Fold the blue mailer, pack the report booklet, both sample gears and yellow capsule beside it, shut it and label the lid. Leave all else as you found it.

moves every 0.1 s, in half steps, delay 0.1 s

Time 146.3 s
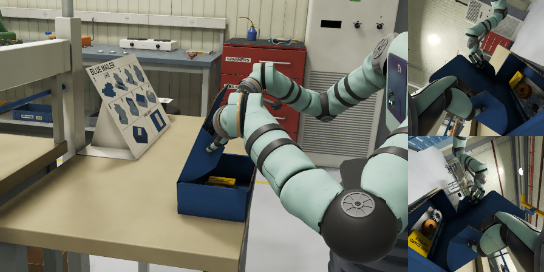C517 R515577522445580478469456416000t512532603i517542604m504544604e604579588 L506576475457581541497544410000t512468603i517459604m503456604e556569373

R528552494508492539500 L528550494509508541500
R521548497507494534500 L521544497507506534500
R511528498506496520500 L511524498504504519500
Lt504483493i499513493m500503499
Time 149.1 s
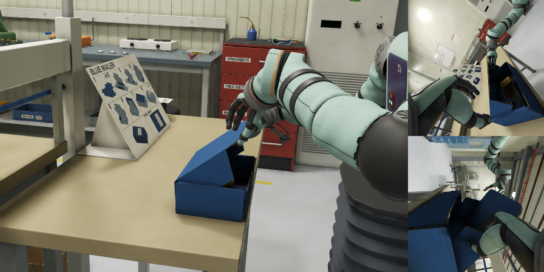C517 R521586521425563479486454412000t512532603i515542604m504544604e617587583 L517559466475595520529527408048t512491604i518430606m504430605e544537367

L506488616507468487500t500502500i500498500m500498500
L508496619507468489500t500507500i500493500m500493500
L510498619509468490500t500503500i500498500m500498500e441520642
L511502613508470492500t500508500i500493500m500493500e458516638
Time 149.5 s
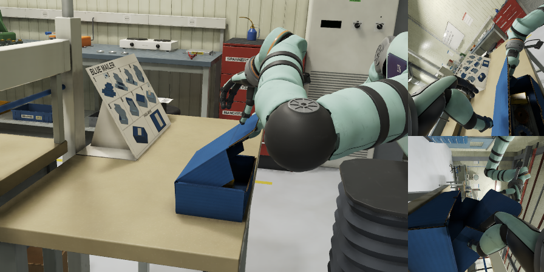C517 R521586521425563479486454412000t513532603i515542604m504544604e617587583 L517557491480596518553526419059t512496604i518425606m504425605e526540397

L514510593506476493500t500511500i500489500m500489500e478514614
L521524554507486495500t500513499m500487500
Rt506513495 L525532518i500491499
L516520500
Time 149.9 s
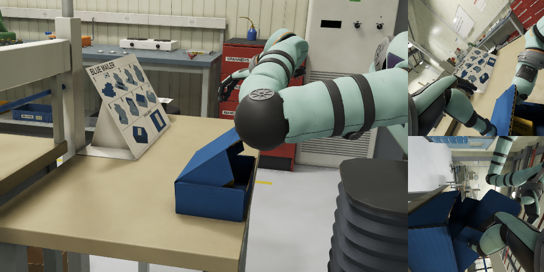C517 R521587521426563479486454412000t513532603i515542604m504544604e617587583 L521560508482596520566527429080t512508604i518414605m503413606e524544413

Rt505514495i501486493 L507506497502500500500t502503499
hold
Ri501487494
Ri499489495 Lt504503500
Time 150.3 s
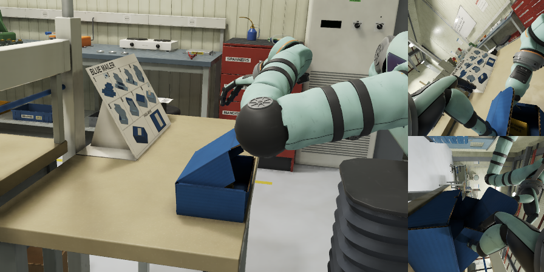C517 R520587521425563479486454412000t513532603i518541604m504544604e617587583 L522562508481596520565528430080t510509603i518412605m503411605e524545413

Lt505503500
Rt506515494i500488493
Rt505514495i501487493 Lt506504499
R502494502513490497500t503507498i501494497m500498499 L503502497500498500500
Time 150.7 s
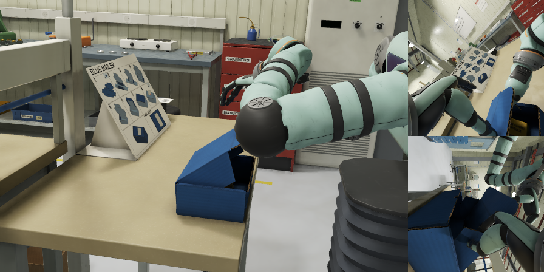C517 R520587521425563479486454412000t513532603i516542604m504544604e617587583 L522562508481596520565528429080t511509603i518412605m503411605e524545413

R503494507536476496500t499500500i497500500m500499500 L501502494500496500500t506503499
R502496511536478496500t500499500i496502501m500501500 L499502496502496500500
R501496506517488498500t500499499i498502500m500501499
Rt500498500i499502500m500502499 Lt503501500
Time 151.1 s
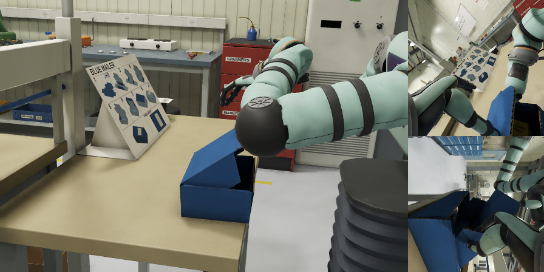C517 R520587523428567482498472404002t513531603i515544605m504546605e610579590 L521562508481596520567528431080t515512603i518412605m503411605e524545414

Rt500496500i499503499m500503499
R517488496t500490501i500513500m500511500 Lt502501499
R537476492t500488501i501516500m500513500e515500506 Lt500501499
R548468488t500491501i501513501m500511501 Lt499500500
